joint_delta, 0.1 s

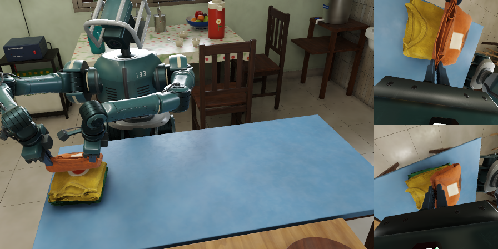R joints 113 37 -108 75 124 -104 -55, 476 -225 951, -34 8 -94, -94 -5 33, 8. L joints 99 -2 -84 53 -64 98 -24, 471 -86 951, -30 -23 -92, -94 -6 33, 7. Torso joints 264. Base. Camera 1337 197 1578, -86 3 -52, 5 100 -4

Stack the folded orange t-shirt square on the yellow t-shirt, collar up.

R479477498457493496479496 L488484494453494505469498 B500500500
